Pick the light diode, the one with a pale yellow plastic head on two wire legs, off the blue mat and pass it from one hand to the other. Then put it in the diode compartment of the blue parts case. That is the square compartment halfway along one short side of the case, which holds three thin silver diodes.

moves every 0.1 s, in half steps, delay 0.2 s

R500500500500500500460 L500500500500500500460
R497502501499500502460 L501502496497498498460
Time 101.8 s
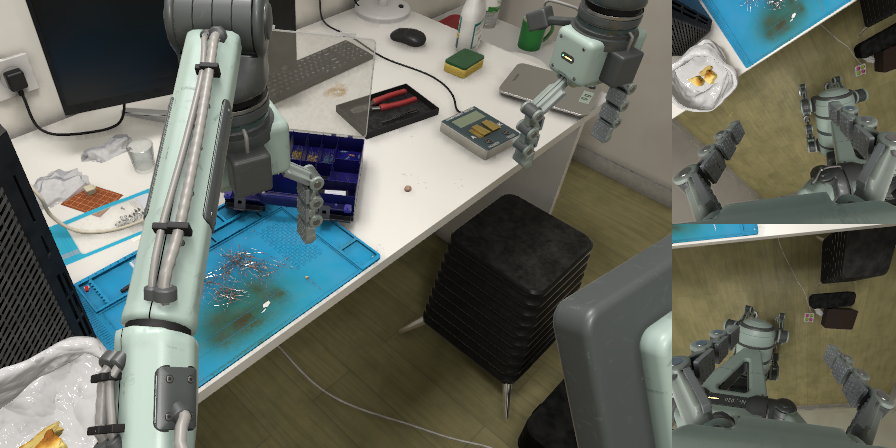C542 R571606404500600500589500545116e648567373 L478605355500600500589500545116e478575275

R494506501499500504460e507508512 L500506488493492493460
R492512504500502507500e511516519 L500514478487486487500
R488516507499502509460e515518522 L498522470483480482460
R486518507498502511460e515518522 L499528466483476479460
R486518507500502512460e515520522 L500532464485472478460
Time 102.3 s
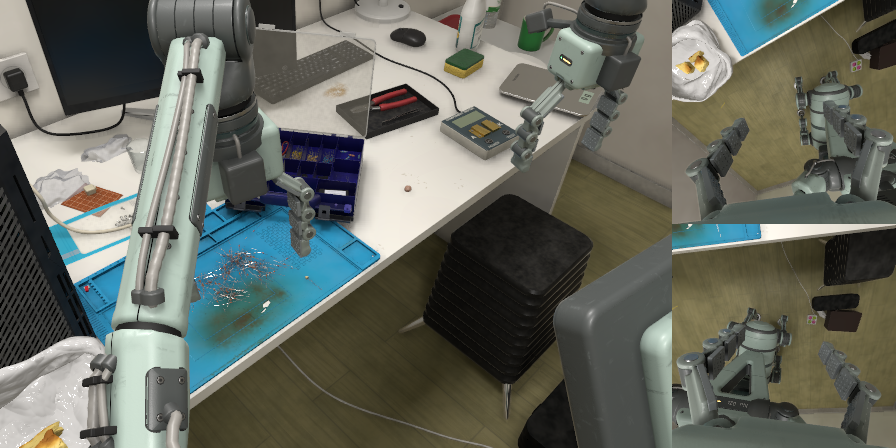C542 R570609405495600500590504544092e650570377 L478608350510599492584496553093e477576275

R486518507500502512460e515522522 L501538465490470482460
R486518507500502512460e515522522 L500544467498468484460
R486518507500504512500 L502546472507466490466
R486518507500504512500 L500548478515468495500
R486518507498502513500 L500546488523472501500
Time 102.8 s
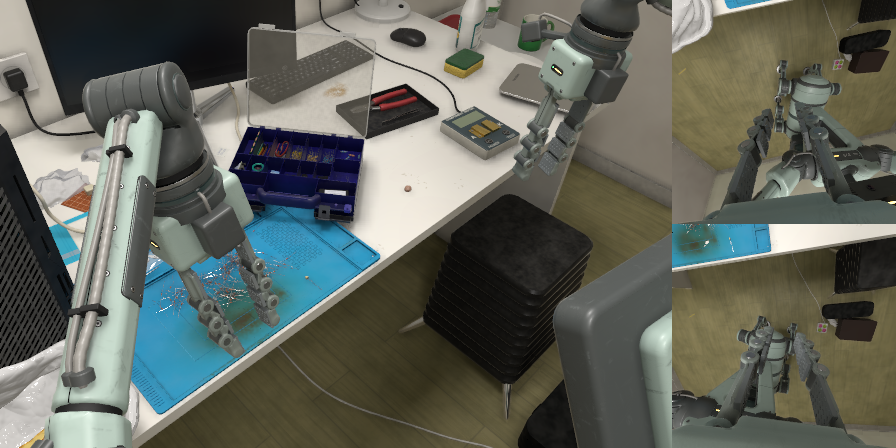C542 R566614407485599499590514542022e653575382 L479619341528596493564487576020e470585264

R484518506497502512500 L501544496528476504500
R486518507498502511500 L500540500529478507500
R487518506500502512500 L499538504532480506500
R487518506500502512500 L499536509532484506500
R486518507500502512500 L500534512533486508500
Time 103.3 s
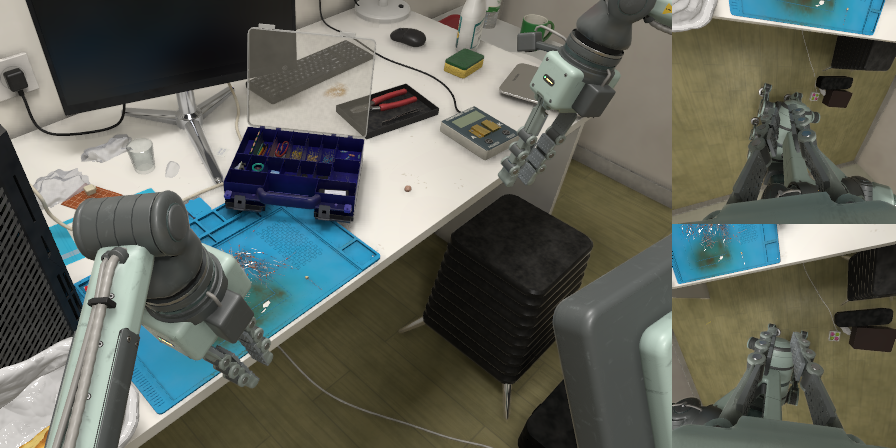C542 R562619409473596498588525539022e657579385 L479631340523594525546467583015e464605246

R485520509500502512500 L498532513534488506500
R486518507500502512500 L499532516536492504500
R486516507500502512500 L501530520536494504500
R486518507500504512500 L502530523535494501500e489672546
R487518508498504511500 L500530526536498500500e510660547
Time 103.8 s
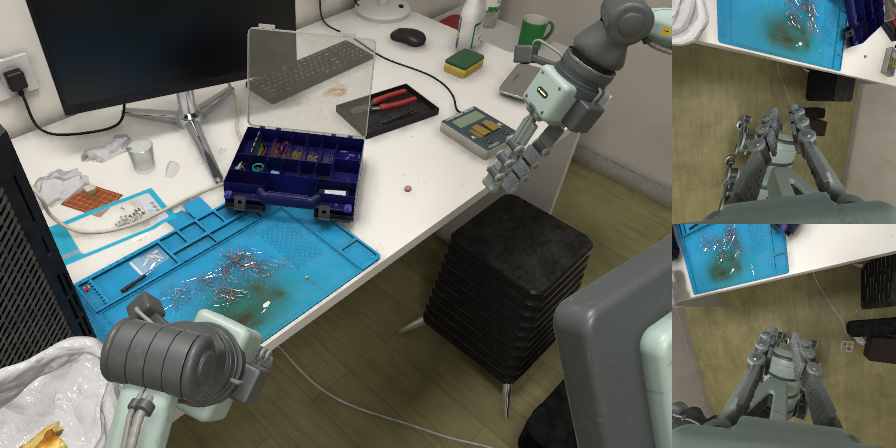C542 R557624411463593498586535538022e660583388 L479640344514581557540443572015e456644245

R486518507498502511500 L499532531535502497500
R486518507500502512500 L500530536534508491500
R487518506500502512500e512512503 L503530543532512488500
R486518507500502512500e511510505 L505530551524520485500
R486518507500502512500e510514507 L504530560514526483500
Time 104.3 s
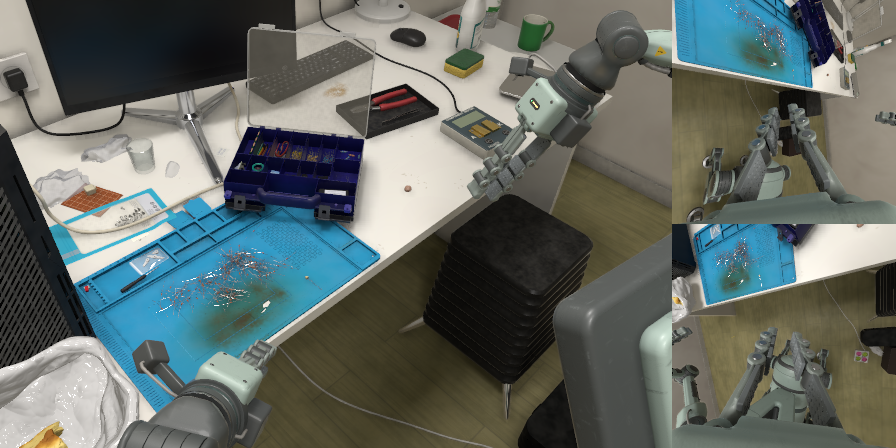C542 R554629413453588498583544535022e663587390 L479648353520557580538420547015e464683256

R487518508498502513500e512516508 L505526565501530484500
R487518508498502513500 L508524568490532486500
R486518507500502512500 L510520569481530492500e460452565
R486518507498504511500 L507522569475526498500e463452586
R486518507498504511500 L508520568472522503500e472456601
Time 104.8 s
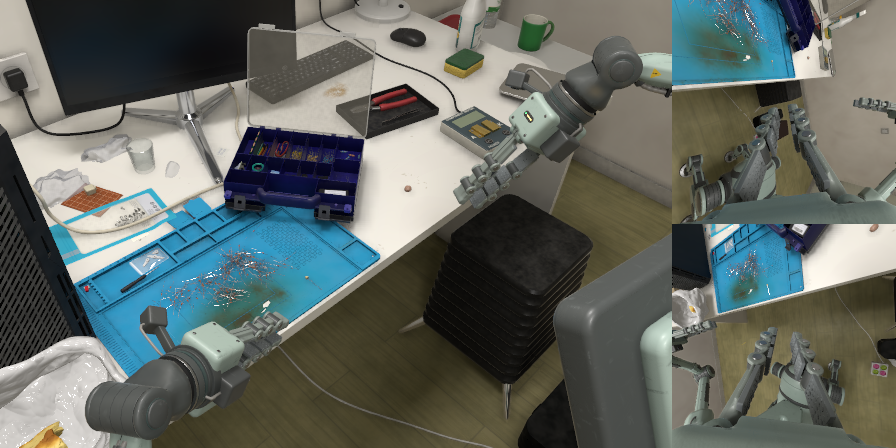C542 R550634415443582499578554533022e666591392 L481655371549553569538416538015e460682269

R486518507500502512500 L509520566470518509500
R486518507500502512500 L509520563470514513500
R487516508500502512500 L510520562469510518500
R488518507500502512500 L509520559468506522500e505448597
R486518507500502512500 L509520559469504525500e504432582
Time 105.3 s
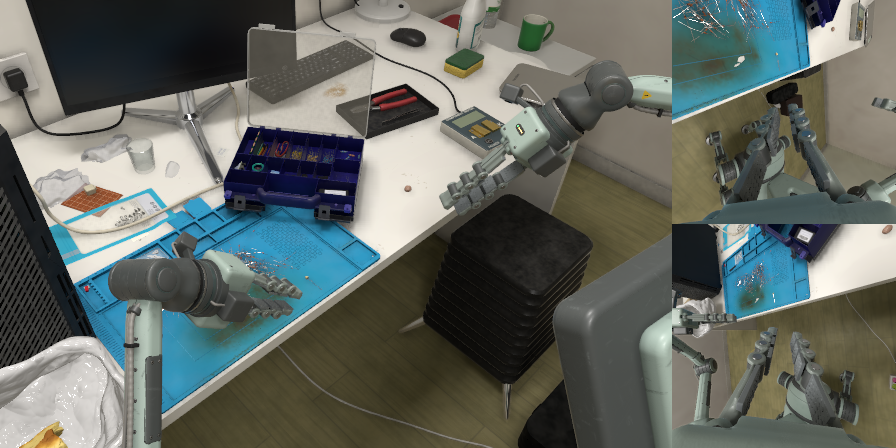C542 R546639417435576499572562530022e667595394 L484661390553573542553432552015e457671299

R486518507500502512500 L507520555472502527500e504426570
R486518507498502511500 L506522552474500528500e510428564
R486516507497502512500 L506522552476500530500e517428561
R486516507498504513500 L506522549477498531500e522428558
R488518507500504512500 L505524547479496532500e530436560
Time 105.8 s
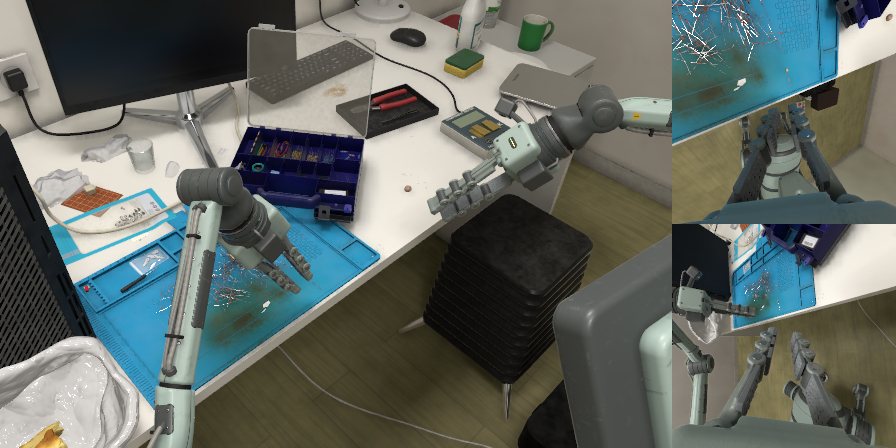C542 R542644419427569500566570528022e668600397 L487667405534593518568463564015e460652320

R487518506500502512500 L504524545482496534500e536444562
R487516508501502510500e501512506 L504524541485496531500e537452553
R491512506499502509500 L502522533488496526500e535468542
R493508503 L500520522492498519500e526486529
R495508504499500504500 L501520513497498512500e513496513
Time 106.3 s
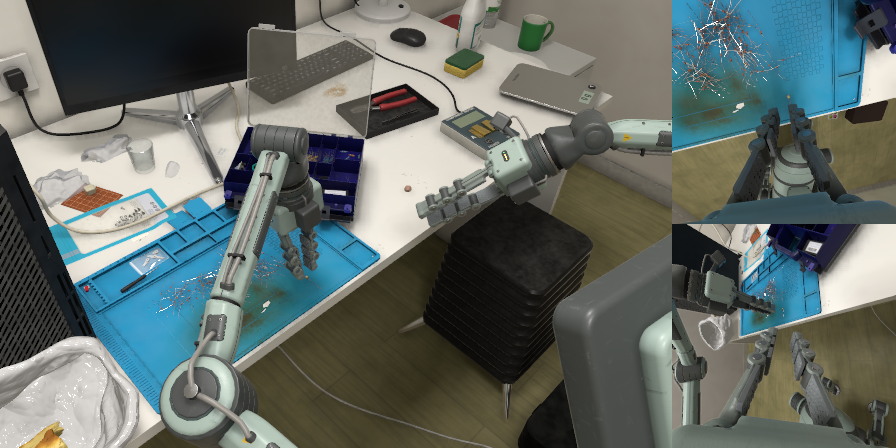C542 R538648421421561501559576526022e669604398 L488674417506600502572494569015e470638336

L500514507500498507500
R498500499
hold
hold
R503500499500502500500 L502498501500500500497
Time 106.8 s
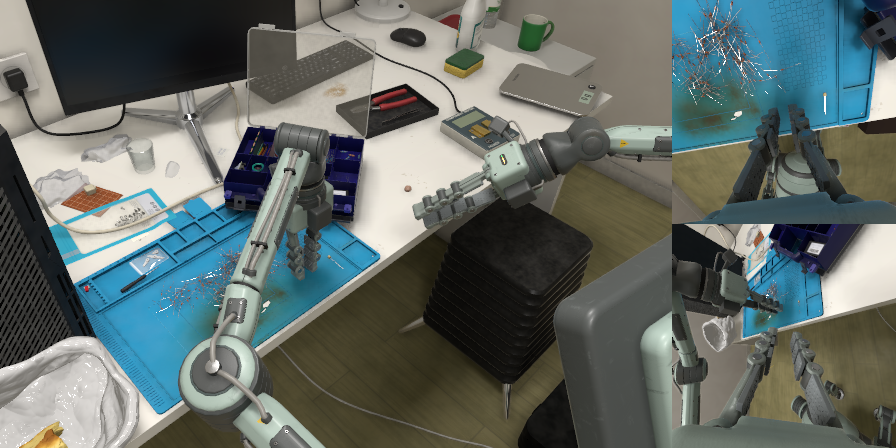C542 R537649421419559501557578526022e669605399 L488677419500600500572500570015e472637338

R509502497503508502500 L508496513
R516506494508514503500 L515494524500502500500
R521508490509520504500e518460466 L524498533500504500500
R523510487511524505500e509436453 L527502539
R525510488511524505500e496420445 L527506539500502500500
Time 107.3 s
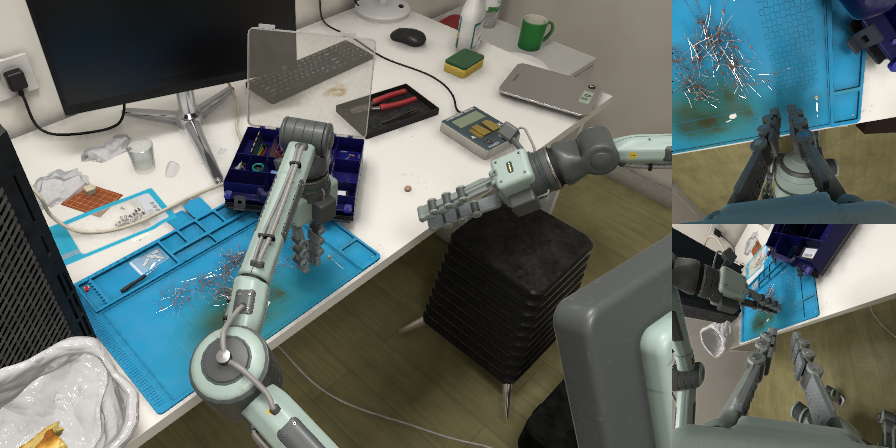C542 R541650420419557512558578524022e672599394 L491676423500600500573500569012e476636343

R522508488508518503500 L521508530
R517510489503514502500 L515512522502502501500
R512508493503512502500 L511512519
R509504497503510502500 L511512517500502500500
R507500497503508502500 L506508509
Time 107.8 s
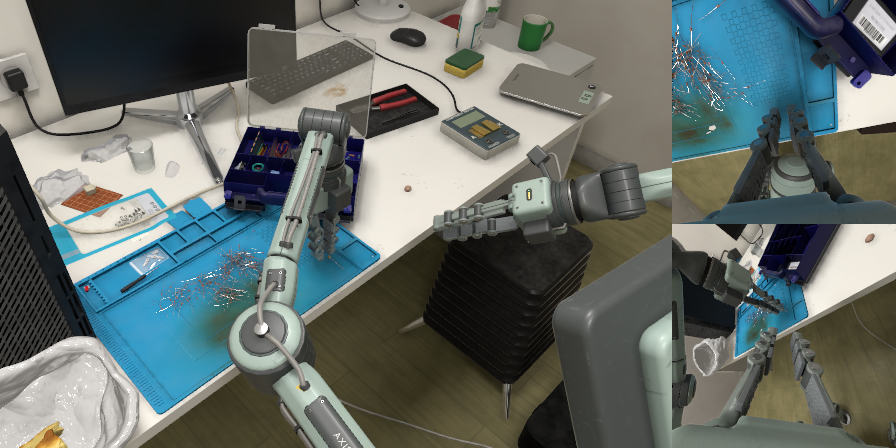C542 R546653417420553529559578519022e674592388 L497679432500600500574500568012e484636349

L502504504
R502500501
hold
hold
L500502500
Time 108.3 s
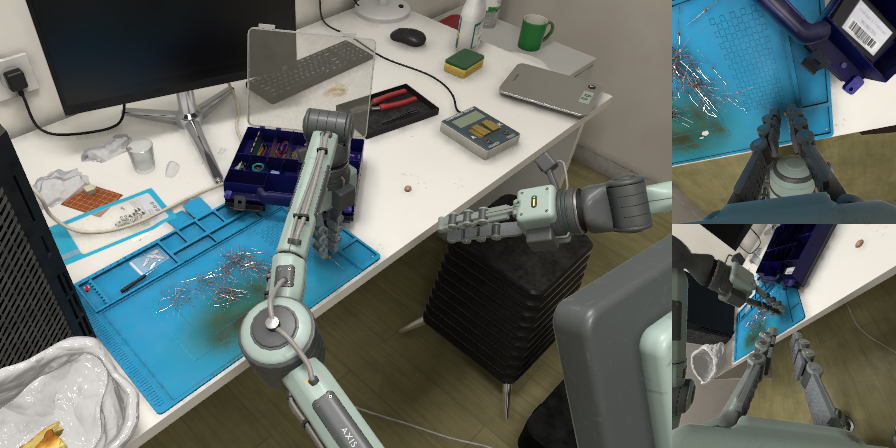C542 R547653417421551533559579519022e676596389 L498680433500600500574500567012e486636351

R500500500 L499506502500498500500
L499508502
L501508503500498500500
L502508501
L500510500
L498510499
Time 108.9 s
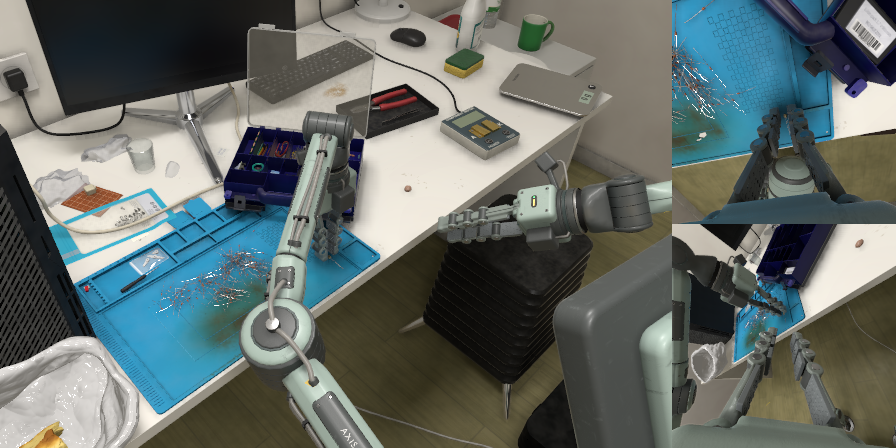C542 R547653417421551533559579519022e676596389 L498681433500600500573500568012e486637351

L500500500
hold
hold
hold
hold
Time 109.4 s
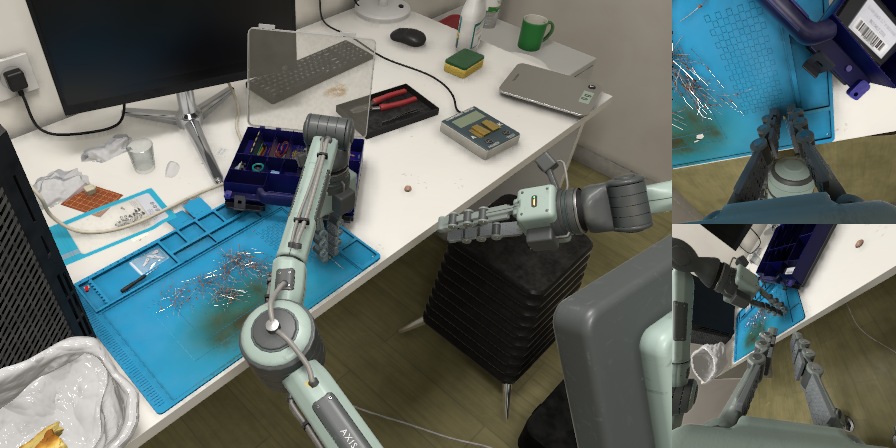C542 R547653417421551533559579519022e676596389 L498682433500600500573500568012e486637351

hold
hold
hold
L498502499500500500488
L498504499
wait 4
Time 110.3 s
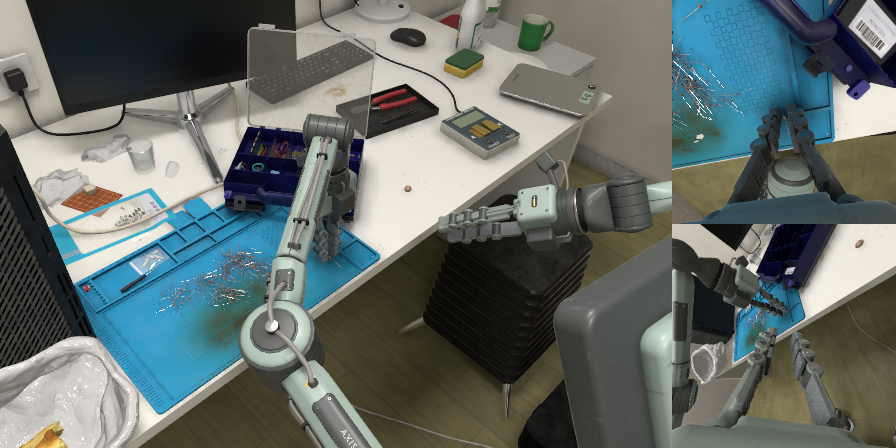C542 R547653417421551533559579519022e676596389 L498682433500600500573500568012e486638351

hold
hold
R484506499e488514518 L497482498503504495500
R467512500e474528536 L495464497507510490500
R450520500500502500500e455538550 L495464497510516485500
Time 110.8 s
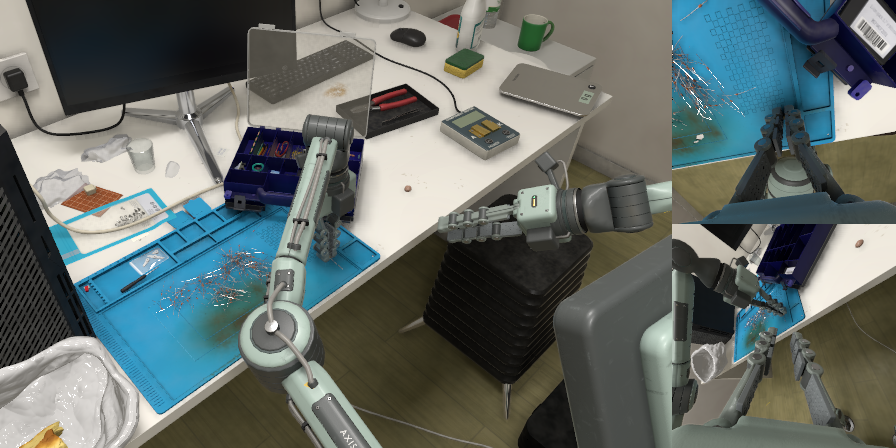C542 R547653417421551533559579519022e675597390 L498682433500600500573500568004e485637350

R436524499502502501500e436534554 L497476498512520479500
R426526499502502501500 L497486498513522477500
R427526498502502501500 L495488497513522477500
R431526500502502501500 L498488496513522477500
R430526501502502501500 L495486497513522477500
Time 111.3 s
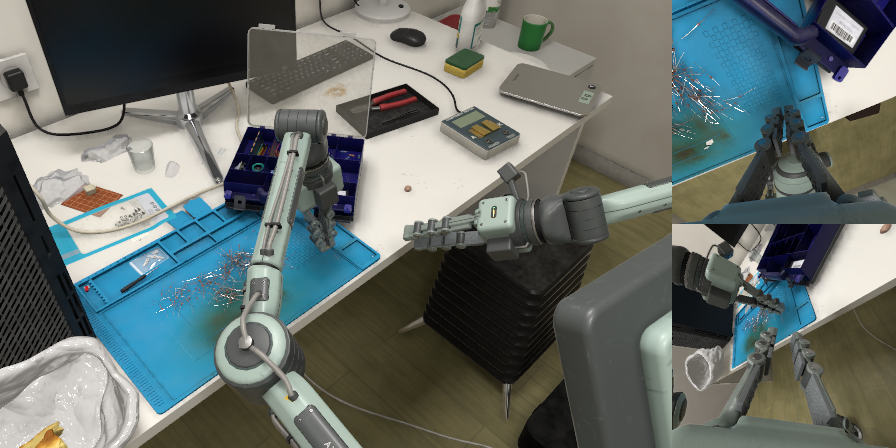C542 R530659417421551535559579518022e658604403 L496675432518598509582480553004e478638344

R430528501502502501500e421518522 L495486497513522477500
R433528504501502503500e424518517 L495488497512520479500
R444524509501502503500 L495492497509518482500
R457520510502502501500 L497492498507514486500
R472516510 L499494497507510490500
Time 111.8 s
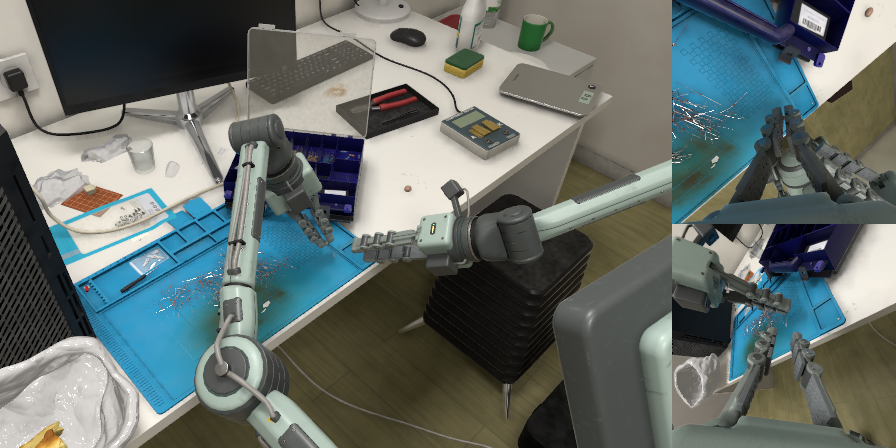C542 R511666417422550537559579517022e637609409 L495671431540590514584457533004e475642341

R483510508 L499496497504506493500
R492506504
L500500500
hold
hold
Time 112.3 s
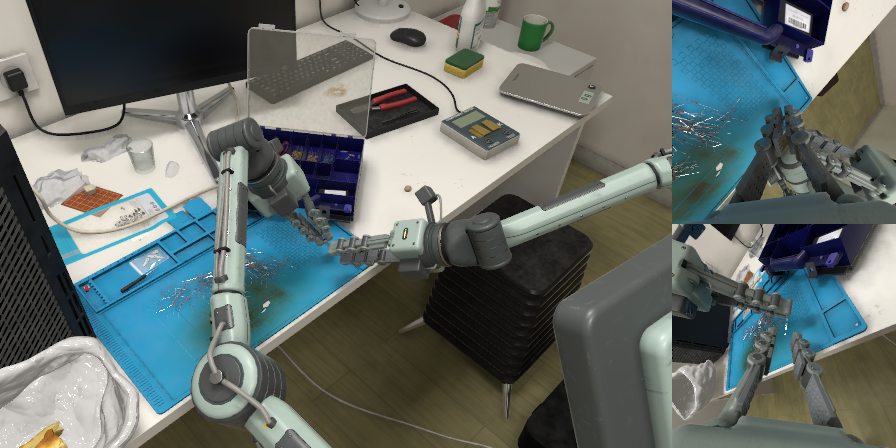C542 R505670419422550538559579518022e632611410 L495670431548587515583450525004e474643341

R489506505502500501500
R482514510504500501500
R482516510506500502500
R487510506
R492504504
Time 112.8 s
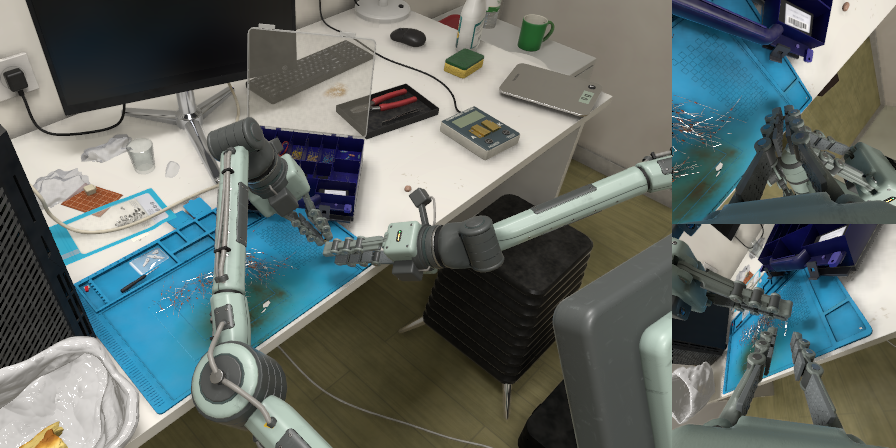C542 R502672421421548539558579520022e630614411 L495670431548587515583450525004e474643341

hold
R500500500
hold
R500500500500500500478
hold
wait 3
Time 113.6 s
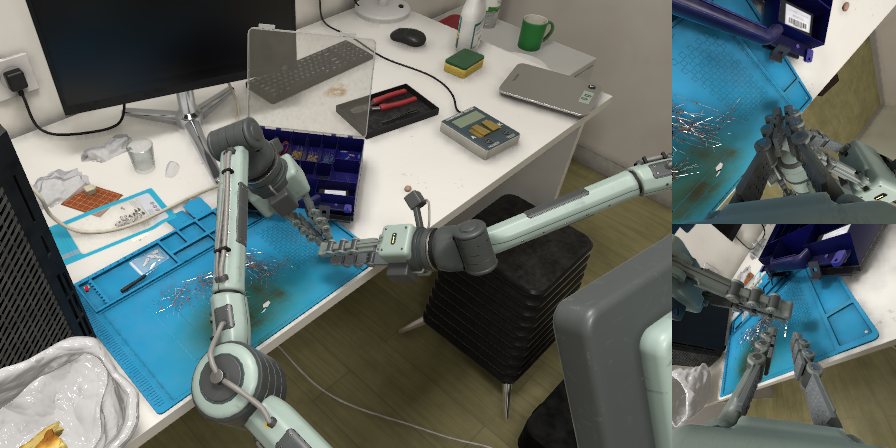C542 R501673421421548539558579520022e629615411 L495670431548587515583450525004e474643341

hold
hold
hold
hold
hold
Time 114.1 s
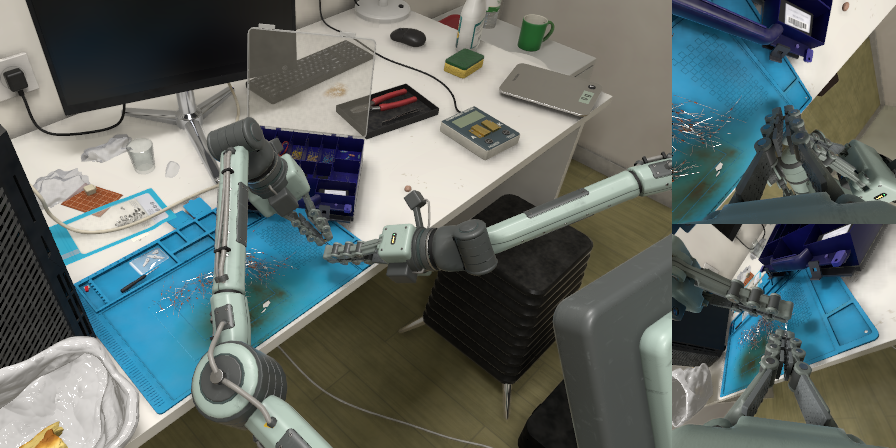C542 R501672421421548539558579520000e629615411 L495670431548587515583450525004e475643341

L500500500500500500512
hold
hold
hold
hold
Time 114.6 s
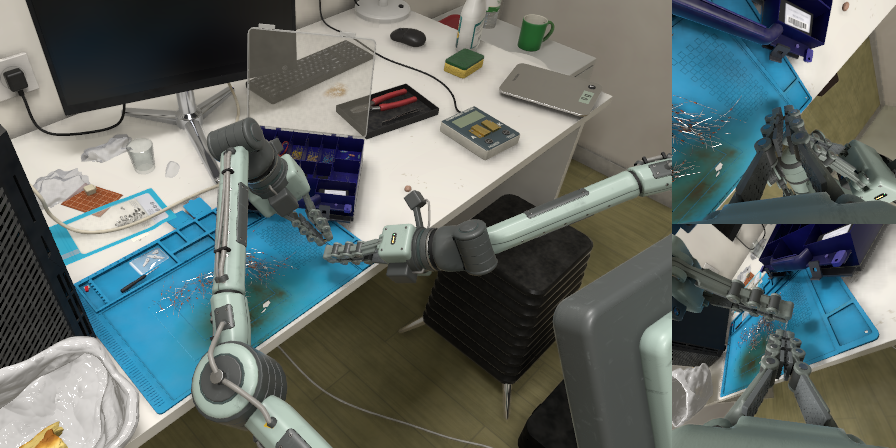C542 R501672421421548539558579520000e629615411 L495670431548587515583450525004e475643341

hold
L497496501
R499496504497502501500 L489480498
R501490510494508501500 L480464494
R503480521487518501500 L473450490
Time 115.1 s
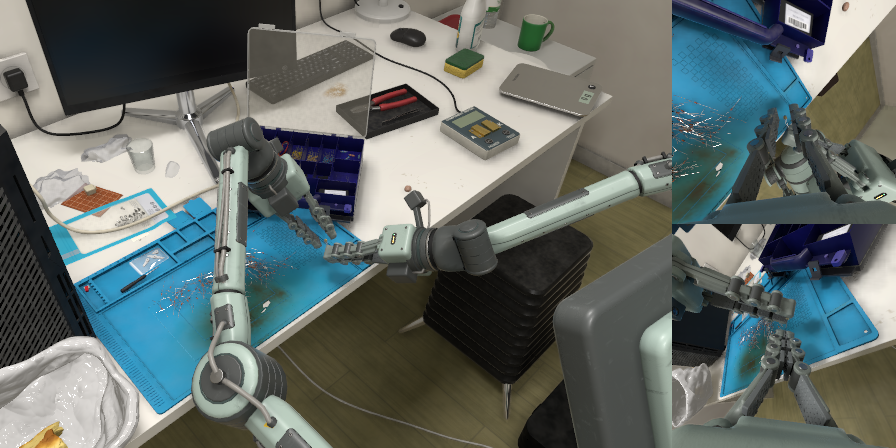C542 R501673421421548539558579520000e629615411 L494670431548587515583450525018e475642341

R503472531480526501500 L471444490
R503470535476528501500e489466488 L471446490
R502470537474528502500e487468487 L474454492
R502470540476528503500 L480464494
R504474541477528502500 L486474496
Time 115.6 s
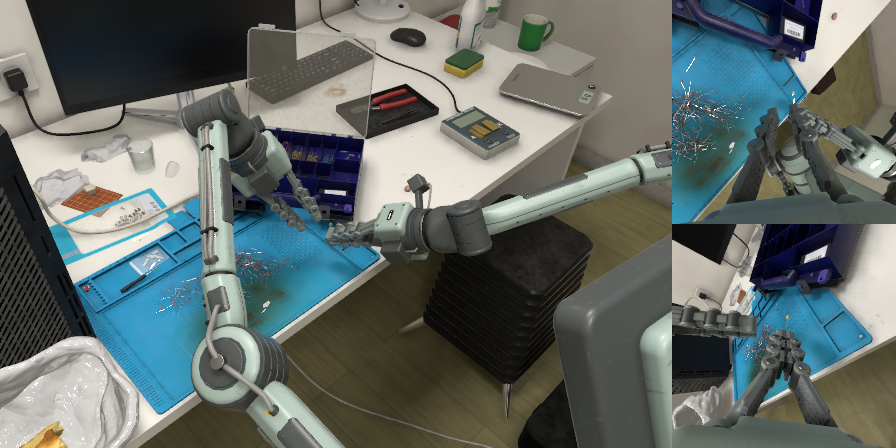C542 R502666429429554546558581495000e626609409 L487656428548586515583450525018e476633342

R504474541477528502500 L491484496
R504478541477530502500 L494490498
R503482543477530502500 L497496501
R502484544476528503500
R504486545476528503500
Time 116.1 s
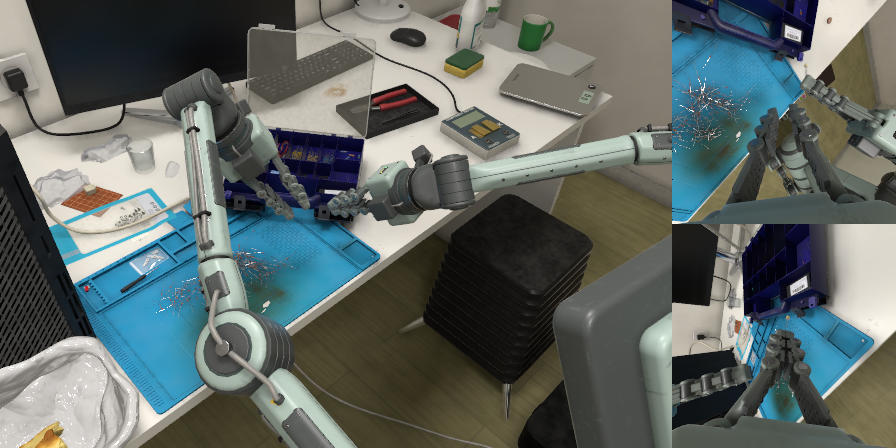C542 R503659440441564550551577461000e622606407 L484650427548587515583450525018e477629343

R504492548477528502500
R502496547477528502500
R504498548477528502500
R504500548477528502500
R504502548477530502500
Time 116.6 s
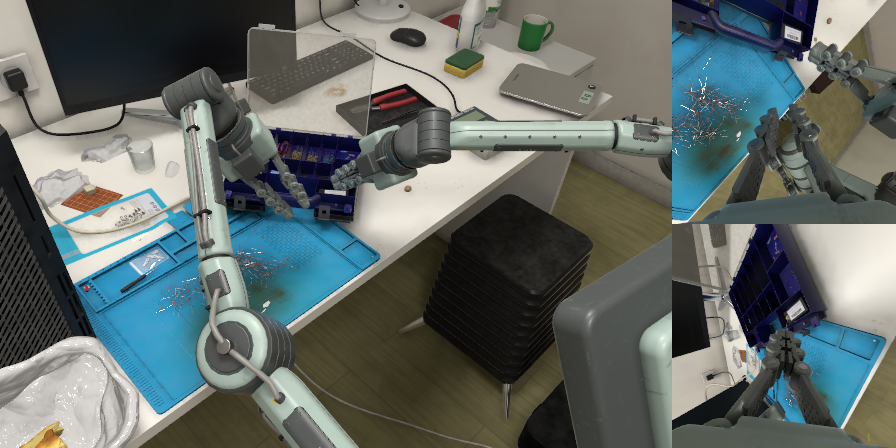C542 R504657453453574548535565433000e615608407 L484650427548587515583450525018e477629343

R502504547479530503500
R504506545478528505500
R504506548476528503500
R502508547477528502500
R502508537483524501500
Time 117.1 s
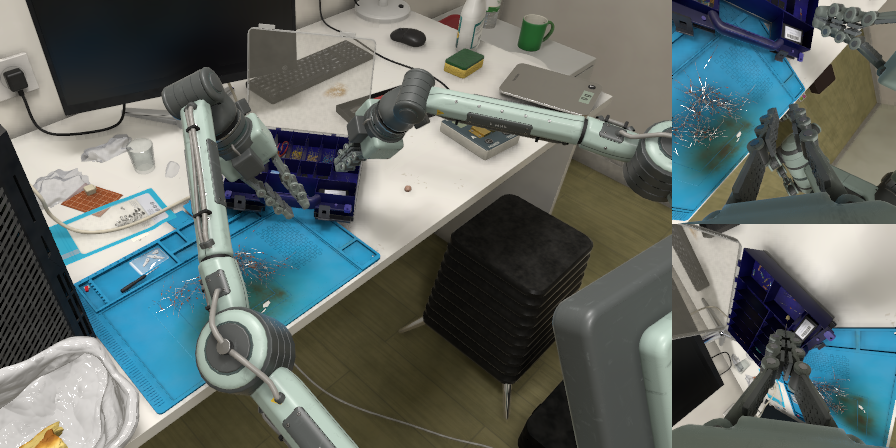C542 R505658466464584541512548413000e603614405 L484650427548587515583450525018e477629343

R503508531487520501500
R502504523492514502500
R500504514494508501500
R500500507497504501500
hold
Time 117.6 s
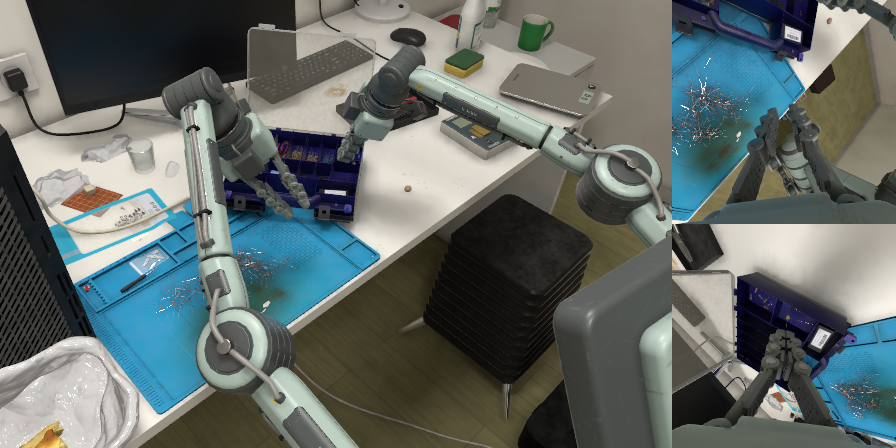C542 R506660474470589534495535406000e590619400 L484650427548587515583450525018e477629343

hold
hold
R501512503
R498526506
R498536506
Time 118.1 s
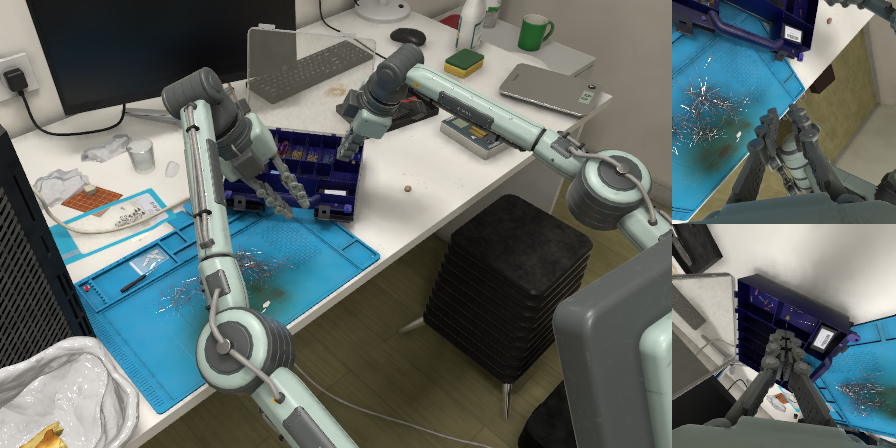C542 R506661475470589534494534406000e589620400 L484650427548587515583450525018e477629343

R499536504
R501530503
R500524500
R500516500
R500510500
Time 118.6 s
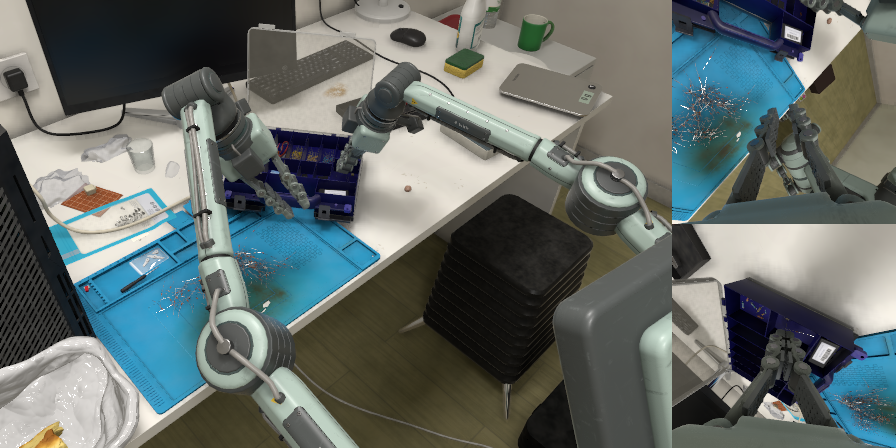C542 R505669476470589534494534406000e590623402 L484650427548587515583450525018e477629343

hold
hold
R500502500500500500510
R500502500500500500504
R500498500
R501482498
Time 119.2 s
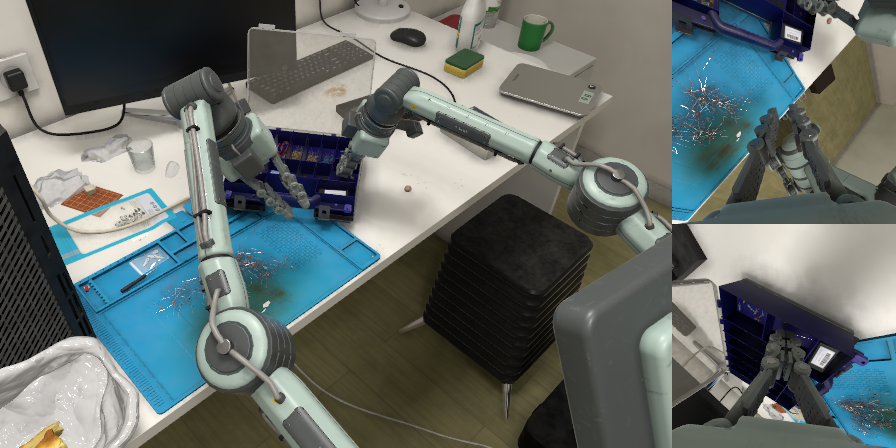C542 R506670476470589534494534406000e591624402 L484650427548587515583450525018e477629343

R502458497
R508430491
R513418484
R517426482
R518444480
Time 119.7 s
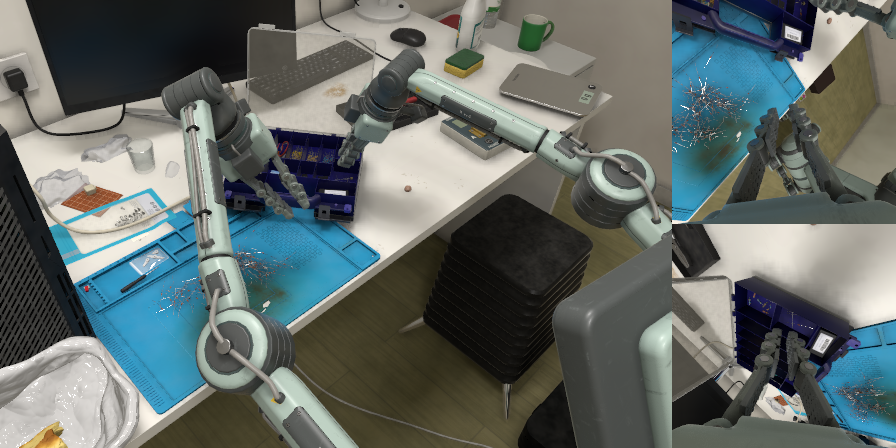C542 R507657474470589534494534406010e592617401 L484650427548587515583450525018e477629343

R514462486
R508474491
R503488495
R501498498
hold
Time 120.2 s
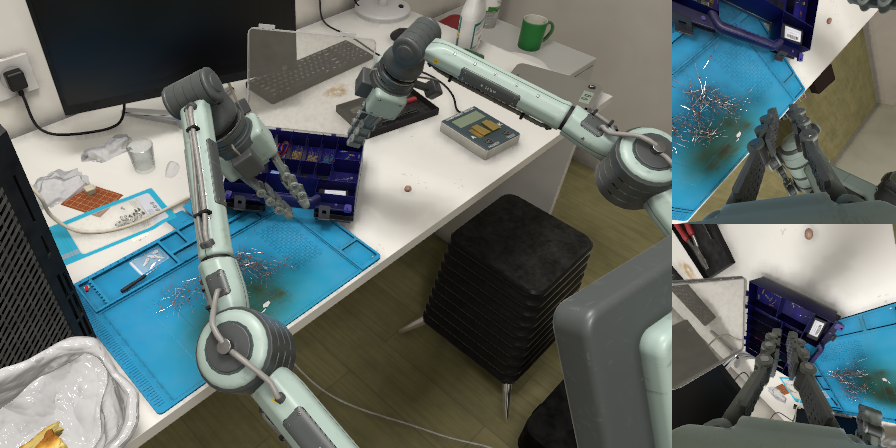C542 R510647470470589534494534406010e597611402 L484650427548587515583450525018e477629343

hold
hold
hold
hold
hold
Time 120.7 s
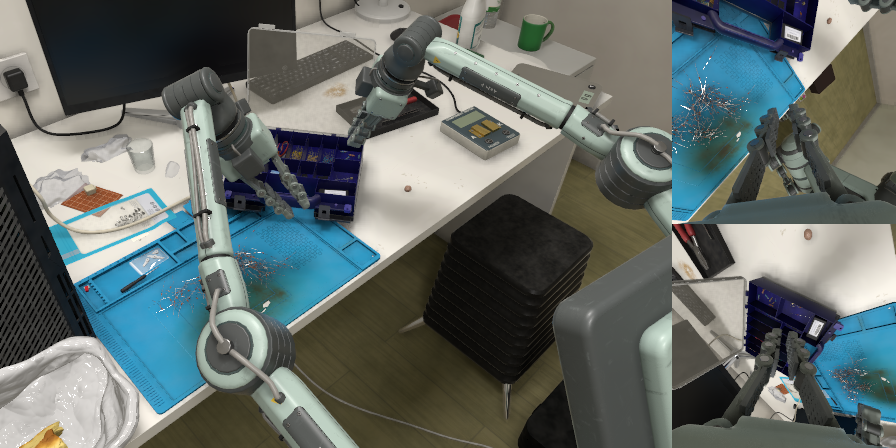C542 R510647470470589534494534406010e597611402 L484650427548587515583450525018e477629343

hold
hold
hold
hold
hold
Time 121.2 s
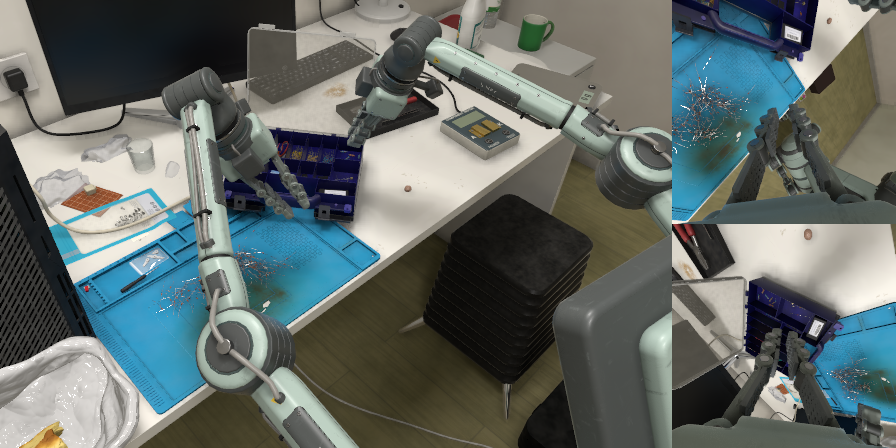C542 R510647470470589534494534406010e597611402 L484650427548587515583450525018e477629343

done
